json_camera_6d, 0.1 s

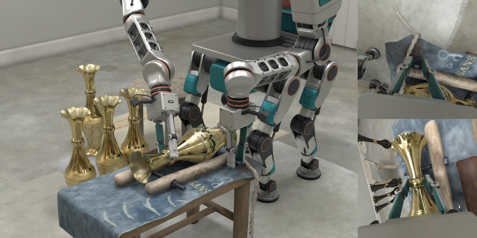R -32 106 1754, 12 95 -29, -51 30 80, 49. L 175 123 1818, 1 92 39, -74 27 -61, 31. Camera 1152, 0 -92 -39
{"right": {"position": [-0.032, 0.106, 1.754], "rotation": [-0.849, -0.055, -0.525, -0.515, 0.304, 0.801], "gripper": 0.049}, "left": {"position": [0.175, 0.123, 1.818], "rotation": [0.671, 0.287, -0.684, -0.742, 0.270, -0.614], "gripper": 0.031}}

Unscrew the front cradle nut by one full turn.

{"right": {"position": [-0.032, 0.105, 1.753], "rotation": [-0.851, -0.054, -0.522, -0.512, 0.304, 0.803], "gripper": 0.036}, "left": {"position": [0.175, 0.123, 1.818], "rotation": [0.670, 0.287, -0.684, -0.742, 0.270, -0.614], "gripper": 0.010}}
